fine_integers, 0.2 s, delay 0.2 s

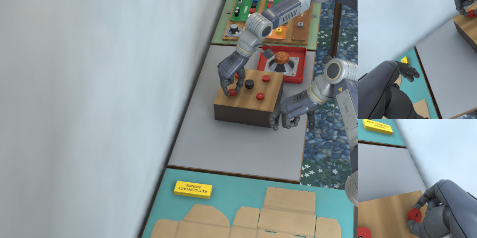R 603 -69 99, 0 0 -100, 81 58 0, 10, tips 15 30 123, 16 66 126, 7 44 67, -10 40 59, -21 40 54. L 402 186 191, 0 0 -100, -100 0 0, 84, tips 15 3 125, 24 -96 125, 7 -96 125, -10 -40 66, -21 -39 59. Base. Camera 425 1341 1288, 19 -71 -67, -98 -17 -10
60340,-6915,9922,-14370,-27866,-31,1014,1523,2966,12349,1565,6558,12572,662,4402,6704,-952,3993,5941,-2100,3951,5361,40167,18551,19085,22161,-22212,-41,8355,1500,257,12457,2393,-9581,12548,690,-9617,12486,-1023,-3978,6638,-2132,-3938,5949,0,0,0

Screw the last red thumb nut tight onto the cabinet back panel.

60437,-7138,9916,-23113,-21276,43,0,1617,3953,12048,1734,5110,12150,662,4403,6354,-949,4090,5696,-2102,4052,5127,40152,18508,19108,22166,-22218,-39,8389,1513,289,12442,2388,-9569,12541,686,-9636,12486,-1031,-3982,6650,-2096,-3942,5951,-8,-6,-3
